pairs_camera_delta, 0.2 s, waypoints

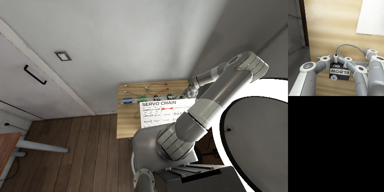R 430 27 1044, 6 51 86, -99 14 -1, 7, tips 0 -17 175, 30 95 177, 0 13 177, -30 100 174. Base. Camera 941, 0 -53 -85

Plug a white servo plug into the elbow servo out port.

position x=-2 y=-7 z=+4 rotation rx=+0.5 ry=+1.1 rz=-0.7 grip=-7 thumb thumb_x=+0 thumb_y=+19 thumb_z=-9 index index_x=+0 index_y=+0 index_z=+0 middle middle_x=+0 middle_y=-27 middle_z=-14 ring ring_x=+0 ring_y=+1 ring_z=+0 | base forward=+0 left=+0 turn_left=+0.0
